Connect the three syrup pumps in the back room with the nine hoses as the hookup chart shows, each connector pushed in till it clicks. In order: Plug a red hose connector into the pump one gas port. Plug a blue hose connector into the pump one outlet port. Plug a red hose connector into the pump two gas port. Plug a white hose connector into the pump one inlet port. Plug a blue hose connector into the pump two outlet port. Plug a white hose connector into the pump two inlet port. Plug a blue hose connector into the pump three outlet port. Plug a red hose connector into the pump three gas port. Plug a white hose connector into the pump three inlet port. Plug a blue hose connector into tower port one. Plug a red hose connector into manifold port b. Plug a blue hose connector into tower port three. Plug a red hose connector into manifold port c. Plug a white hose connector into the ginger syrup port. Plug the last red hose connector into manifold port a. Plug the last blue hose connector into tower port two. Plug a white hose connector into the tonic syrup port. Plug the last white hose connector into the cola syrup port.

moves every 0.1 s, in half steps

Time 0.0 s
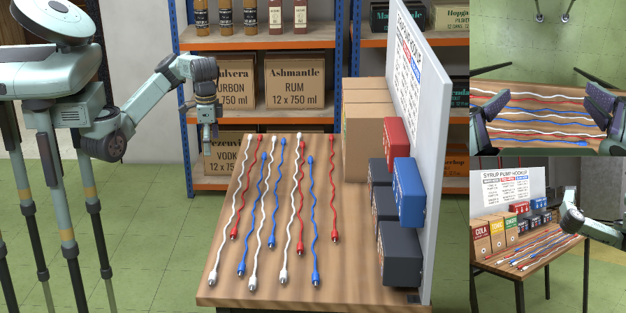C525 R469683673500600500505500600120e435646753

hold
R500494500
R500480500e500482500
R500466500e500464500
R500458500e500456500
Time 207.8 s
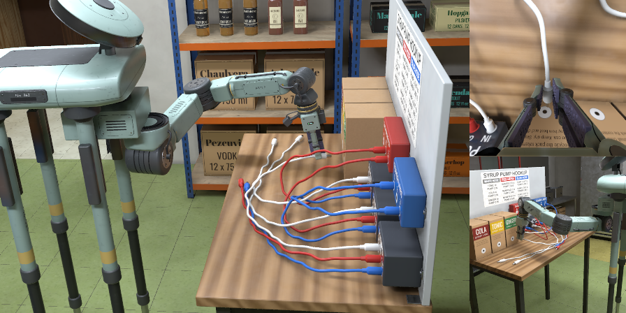C525 R553700688520598499508500600017e462660724

R542520493501508498500
R526506498
hold
R504498502
hold
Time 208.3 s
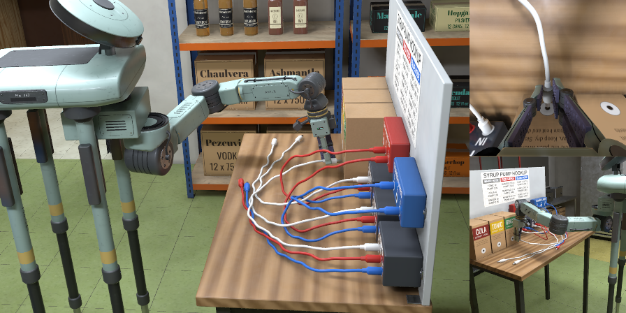C525 R561704686521598498513499599017e467661722

hold
hold
R505500498499500502500
R510498498
R510500498
R507500499
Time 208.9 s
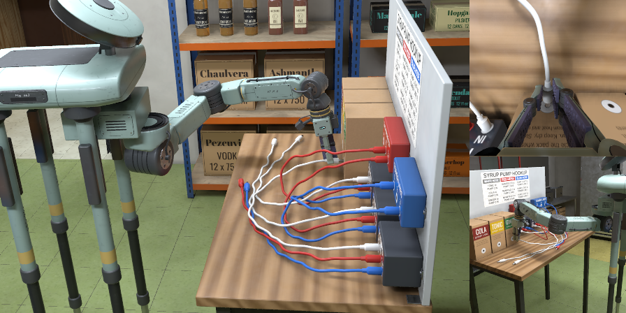C525 R563703686520598497513500599017e469661721

R507500499
R508500497500498500500
R507498499
hold
hold
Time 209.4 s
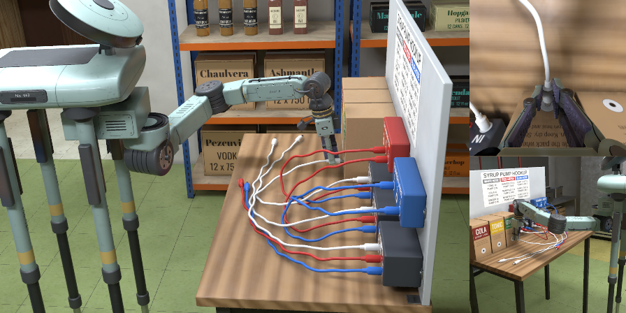C525 R564704686519598498512500599017e470661720

R510500498
R517500498
R522500498500500496500
R520500497499500493500
R522500496499500493500
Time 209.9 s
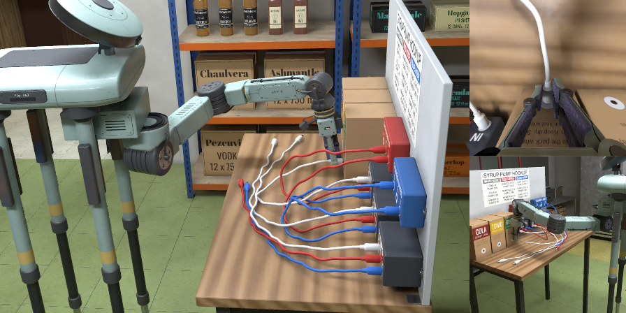C525 R566704686519598498512500599017e472661719

R526500498500500491500
R524500497
R522500498
R524500497
R524500497
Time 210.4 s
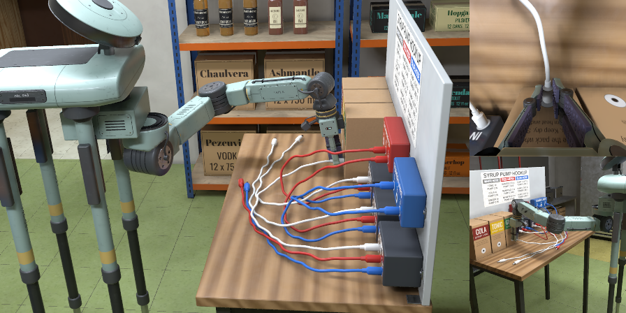C525 R567704686519598498512500599017e473661719

R527500496
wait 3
R524500497498500495500
hold
hold
R513500497499500497500e501494498
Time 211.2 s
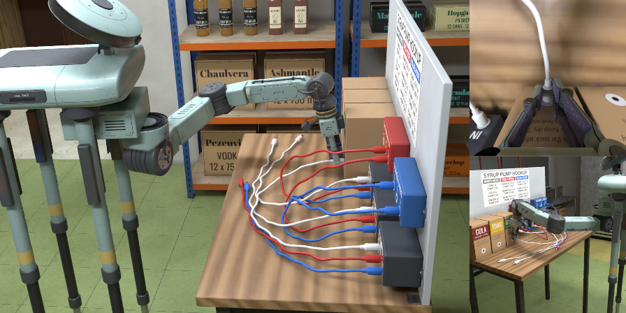C525 R568704686521598498513500599017e473662719

R504500497e495490502
R498498499500500500500e497494501
R494498499499500502500
hold
hold
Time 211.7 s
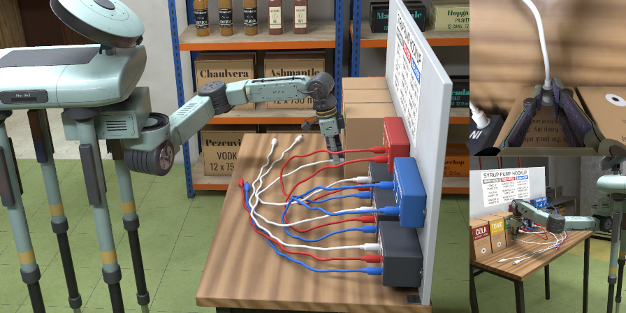C525 R568704686521598497512500599017e472661719

R496498498
R498498499501500503513
hold
hold
hold
R498498499
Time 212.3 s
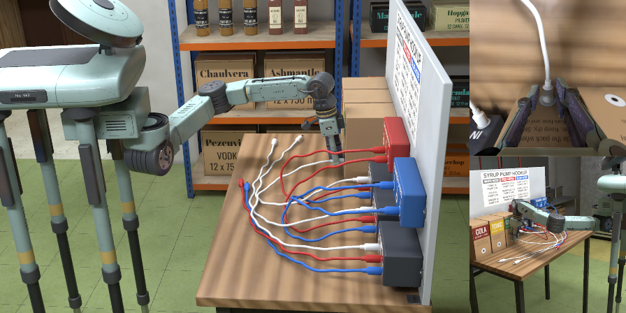C525 R567704686520598498512500599030e473660719

R496488498
R494472499
R488454501500498500500
R479442501500492500526
R468454497500482500500e477470506
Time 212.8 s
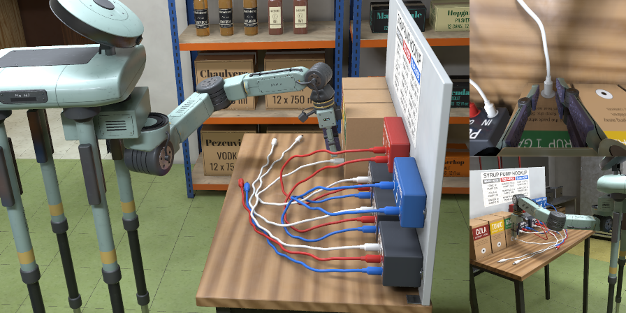C525 R565694685520598498510500600030e471656719

R459472492500474500500e471468508
R453488491502468501500
R451494490502466501500
R449496489502464501500
R449496489502462501500
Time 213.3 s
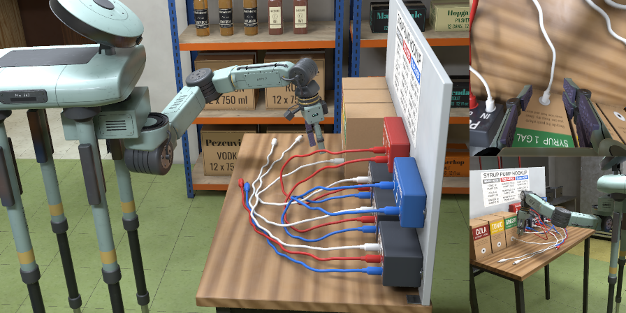C525 R552690683520598506480498598056e463650722

R449496489502462501500
R450496488501464503500e475472501
R450496488503464504500e476470499
R449496489504464502500
R449496489502464501500
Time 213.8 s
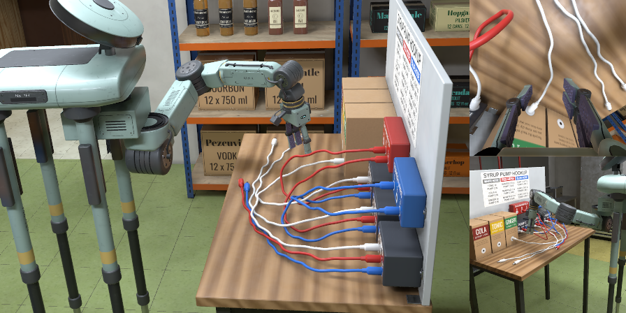C525 R538689680515598515447496585056e455644722

R450494488501464503500
R447494489501462503500
R449496489501464503500e478472495
R449496489501464503500
R450496488501464503500
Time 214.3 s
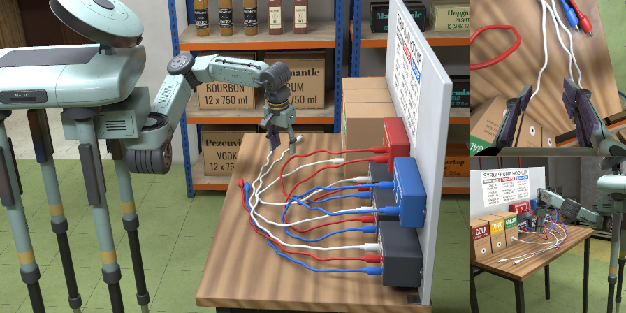C525 R524688677508598520422494562056e449637722

R450496488501464503500e488496501
R450498488501462503500e495510506
R447500489501462503500e491504504
R449502489500464504500e484492501
R446508488500464504500e483498502
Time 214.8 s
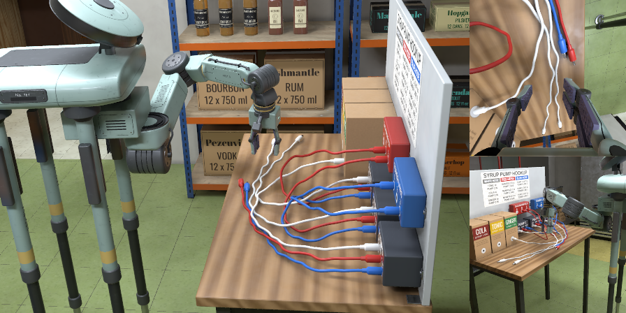C525 R512687674500597522407492535056e445636722

R447514486501464503500e483500502
R448522487501464503500e486508506
R448532487500464504500e486512509
R456542489498472504500e486514509
R466546491499480502500
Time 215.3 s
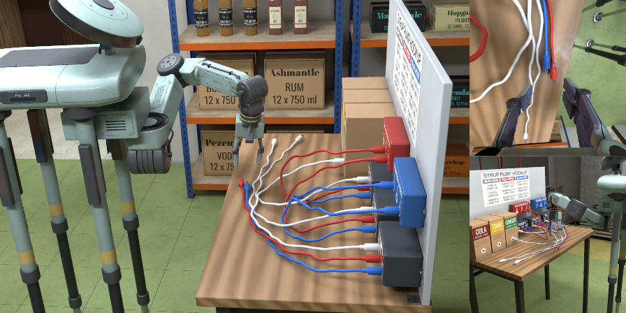C525 R496695670490597521401490500056e441638724

R478536495500488500500
R488522496500494500500
R496510498
R498504499
hold
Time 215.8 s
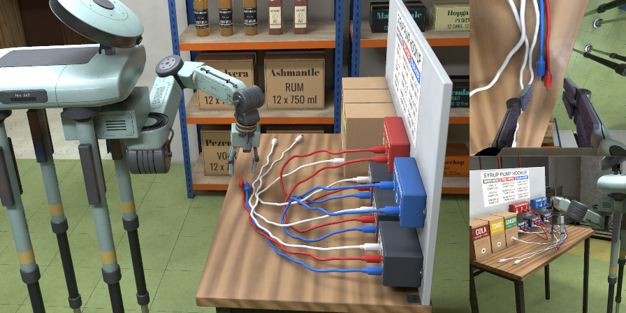C525 R493701670489597520401490494056e440640725

hold
hold
R497506510500500496469
R493516519500500491500
R490530524500500487500
R490542524500500487500
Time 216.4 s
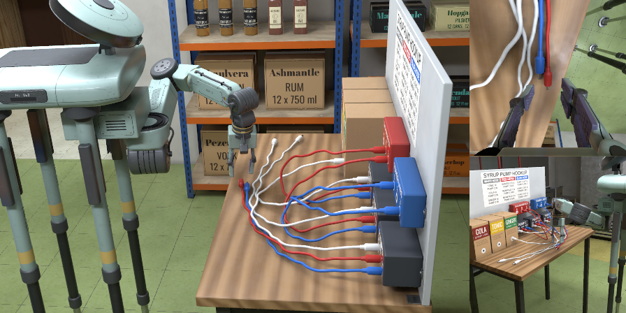C525 R492704673495598520400496494045e434643727

R492540516500500491500
R497534505
R500524500
R498516499
R494506499500496500500
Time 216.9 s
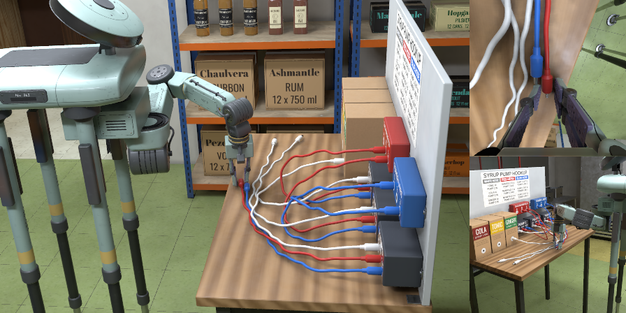C525 R491712675498598520400500494025e430648729

R486500497500492500500
R481498497500490500500
R482498500500490500500
R488500501
hold
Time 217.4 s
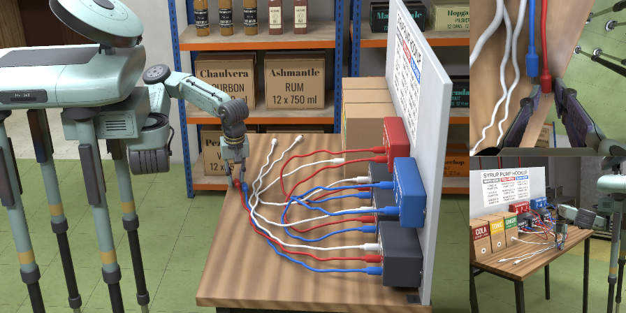C525 R487712675497598520401500487025e427648729

hold
hold
R499500497500498504497
R497500496499496506500
R496500498500494509500
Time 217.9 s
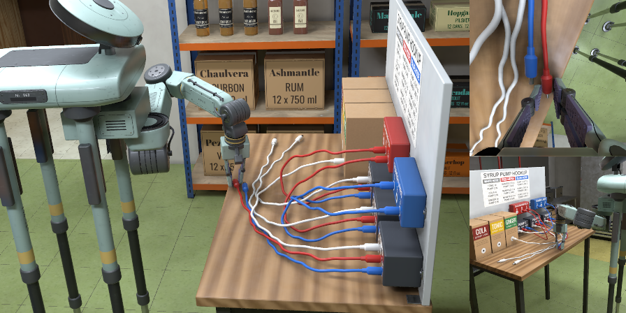C525 R487712674494598520401497486022e429647728

R496500498500492509500
R496500495500492509500
R497502492498494508500
R499502484499496506500
R505502478
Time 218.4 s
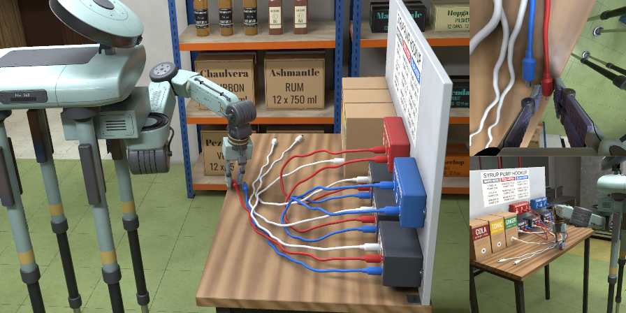C525 R486713672486597519403490480022e434646728

R506500480
R503500486
hold
hold
R501500498499500502478
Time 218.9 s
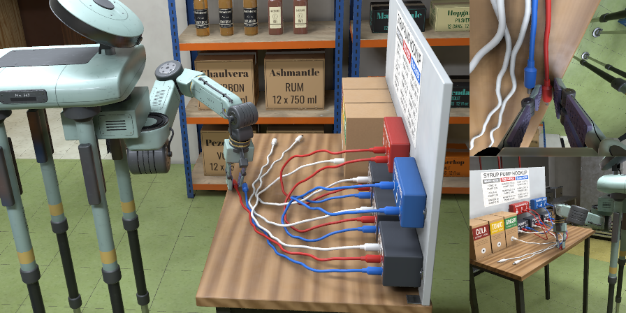C525 R486713669486597519403489480022e438645727

hold
R502500501
hold
hold
hold
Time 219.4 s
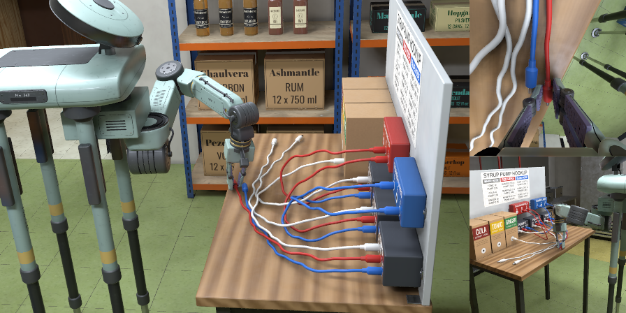C525 R487713669485597519403489480018e438645727

hold
hold
R502486496500502500500
R505468496500504500500e498482495
R508442493500508500500e498472490
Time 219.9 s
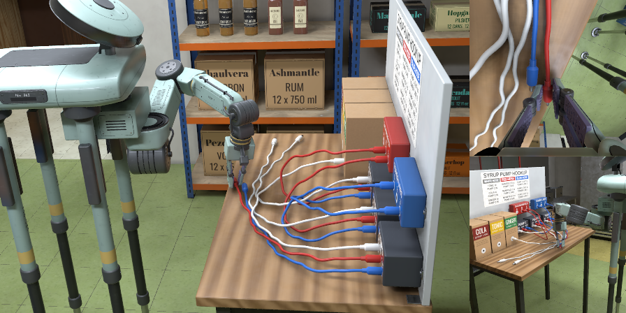C525 R487709669485597519402489481018e438643726

R513420489500514500500e505466487
R519404485500518500500
R523398482500522500500e527478487
R525406482500528500500e538488488
R531418480501532498500
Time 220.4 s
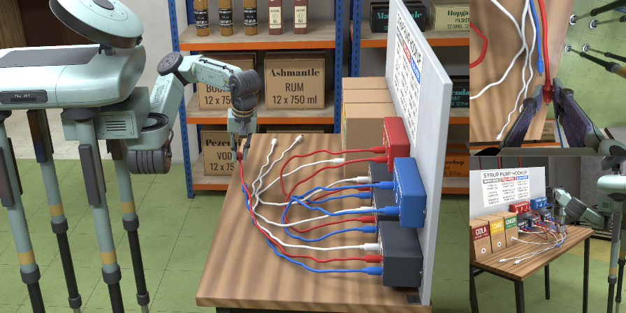C525 R492685665490597521401490500018e443636723

R535430480499536497500
R535442480499538497500
R535452480499538497500
R534458482499536497500
R534458482500536496500e530490486
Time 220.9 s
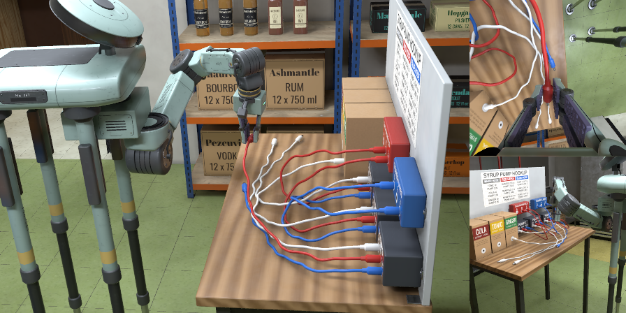C525 R502669659500598522406492534018e454634718

R534460482500536496500e522484484
R535460480499538497500e526490484
R535460480497538496500e530500486
R534462482497536496500e529500488
R534462482497538496500e528496485
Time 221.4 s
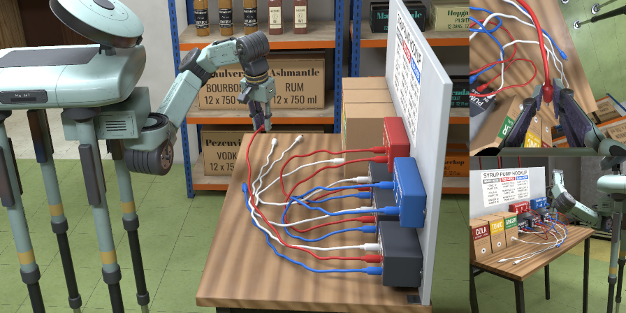C525 R510659654509598519421495561018e462632714

R537466481499536497500e526494484
R541470481499536497500e527496482
R548474482497538496500e532502483
R552478482496538498500e523494482
R558486483496536498500e516488481
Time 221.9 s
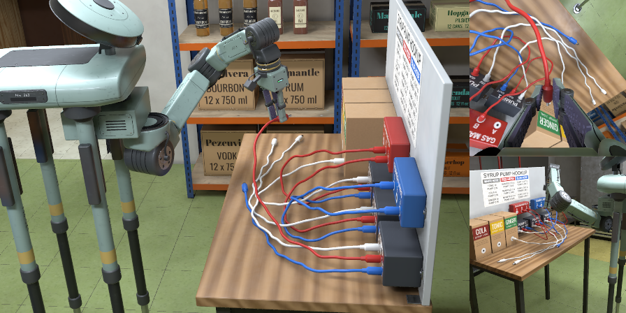C525 R523650649517598512450498587018e469631709

R566494482499536497500e528498481
R579510482499536497500e544516480
R590524483498536499500e553528480
R597534487498534499500e554532478
R596540489499530497500e550532477
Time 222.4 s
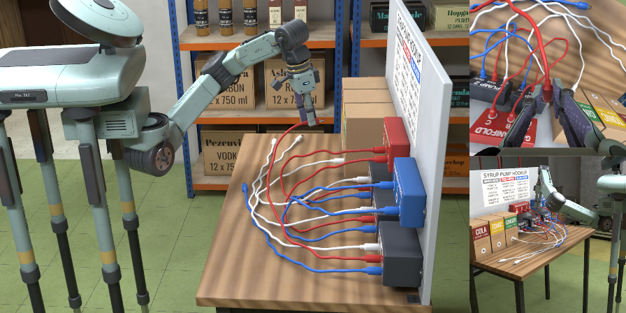C525 R542652644519598505478499598018e481634703

R597542487499528497500e550534472
R599542488499530497500e551532468
R596542489501528498500e548528464
R593538490501526498500e545526460
R582528490499518497500e538518461
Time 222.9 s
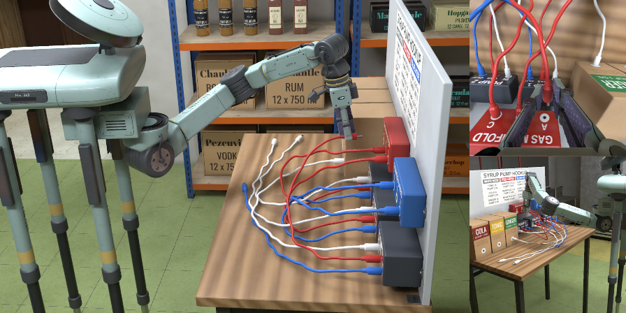C525 R571664641520598498508500600018e495642693

R565516493499510497500
R543508495
R526504498
R512500499501500498500
hold
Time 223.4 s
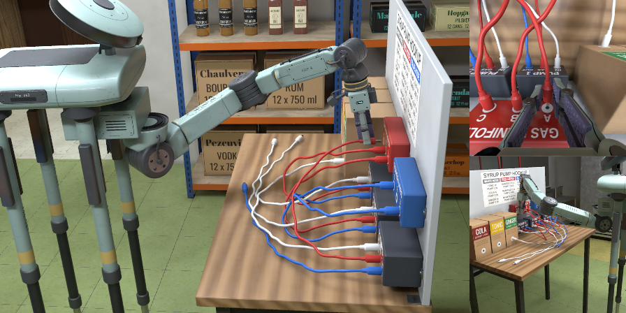C525 R582667640520598497513500599018e500644686

hold
R500500500
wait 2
R504500497
R508500497
R508502497
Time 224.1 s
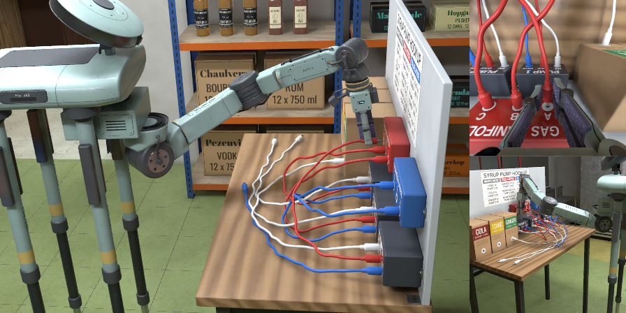C525 R583667639521598498513500599018e500644685

R508500497
R508500497
R507500499
R505500498
hold
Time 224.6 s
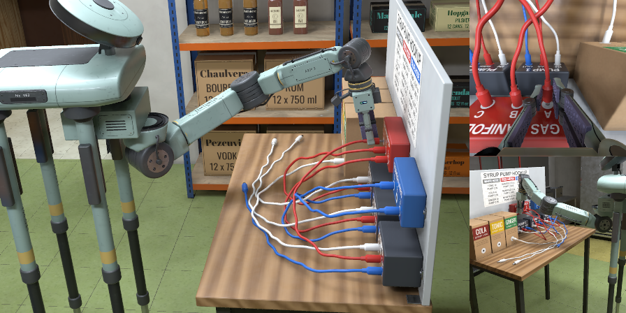C525 R584667639520598498513500599018e501644684

R503500499
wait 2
R510500498
R515500497
R520502497499500497500
R517502498498500495500
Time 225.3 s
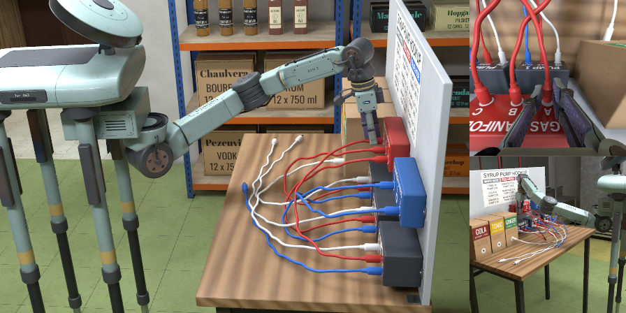C525 R586667639520598498513500599018e502644682

R522502498499500493500
R524502497499500493500
R522502498499500493500
R520502497
R520502497
hold
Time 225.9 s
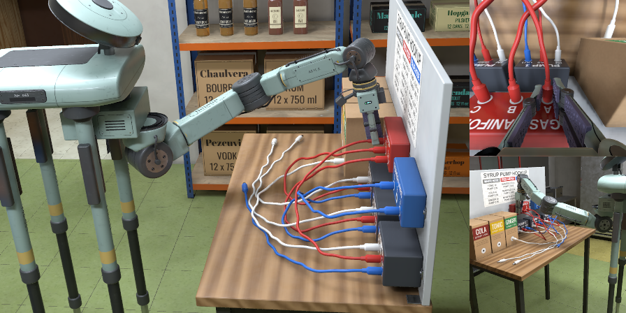C525 R587667639521598498512500599018e503644681

R510500498498500495500
R503500499499500497500
R498500499
R494500499500502500500
R494500499499502502500
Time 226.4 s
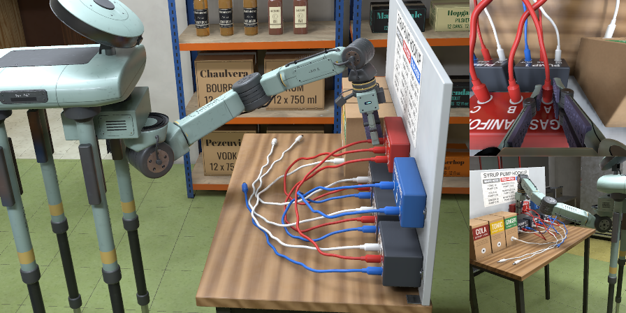C525 R587667639522598498512500599018e503644682

hold
hold
R496498498
R498500499501500503512
Re500492496
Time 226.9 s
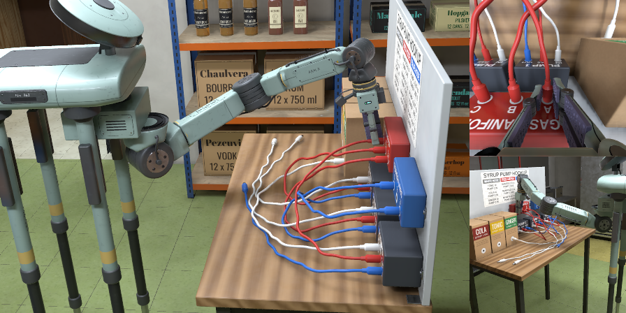C525 R587667639521598498512500599019e503644681

R498500499
hold
hold
hold
R500496500
R497486501
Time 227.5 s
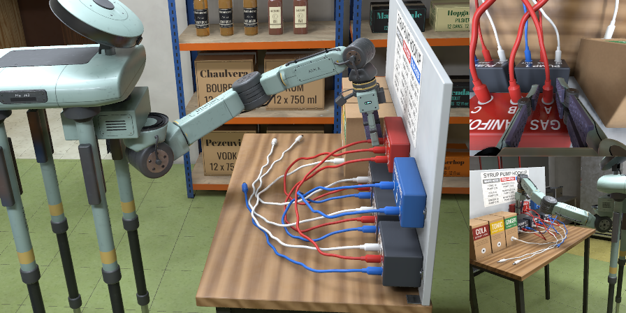C525 R587667639520598498512500599030e503643681

R493470501
R483452502500498500500
R473444504500494500500
R454460510500484500500e474474525
R435486516502474501500
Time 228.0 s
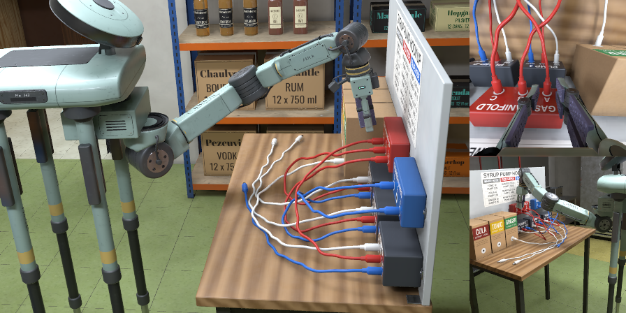C525 R581656640521598499507500600030e499637682

R419502521502466501500
R412508522502464501500
R409512523501462503500e450494557
R412512522501462503500e449490550
R408510522501462503500e448492548
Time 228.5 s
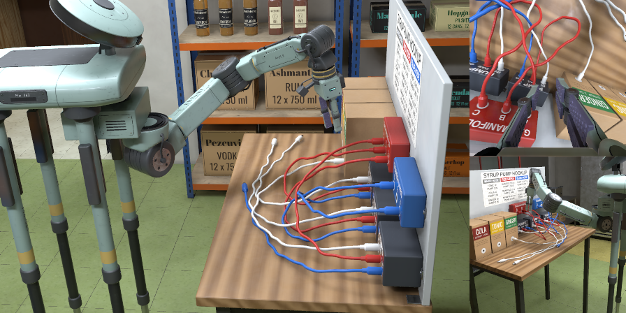C525 R557658646520598507473498596030e486636698

R410508521501462503500e451494542
R410510521501462503500e448492539
R410512521501462503500e448490536
R412512522500462504500e447490533
R414512523500462504500e447490529
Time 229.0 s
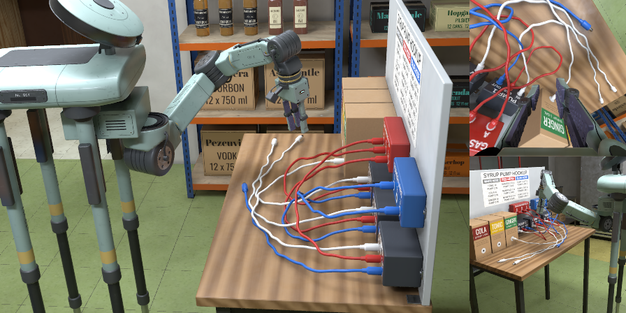C525 R533660652516598515442497581030e472633709

R417516520501460503500e446490526
R424520517501460503526e450492522
R430526513500462504500e454494519
R440532512500462504500e456492515
R445536510501462503500e461494514
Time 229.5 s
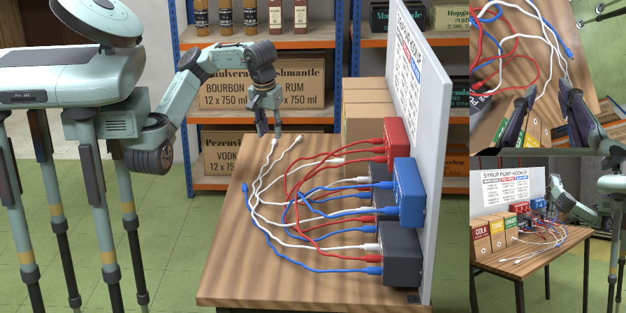C525 R514666656508598520417496555044e458631715

R448540509501462503500e474508516
R453542507501462503500e479512514
R461546507498460504500e480510512
R463550506499462502500e485516512
R465556507501464503500e485516512
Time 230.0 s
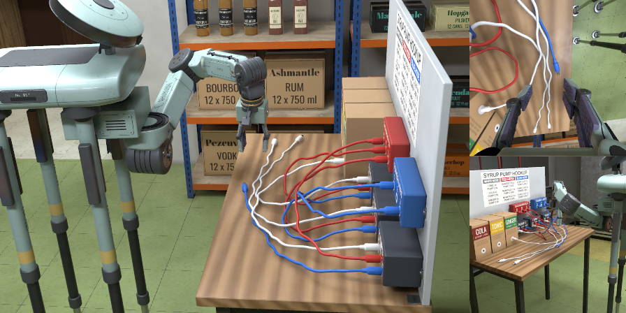C525 R502677658500598521403495525056e452634719

R467566508501462503500
R471572508499464502500
R480572508499474502500
R491566509499486502500
R498548508500494500500
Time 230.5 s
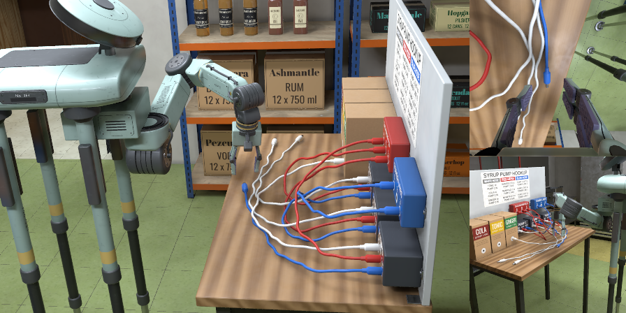C525 R495695660492597521400493496056e449638722

R502526505
R502510501
R500504500
hold
hold
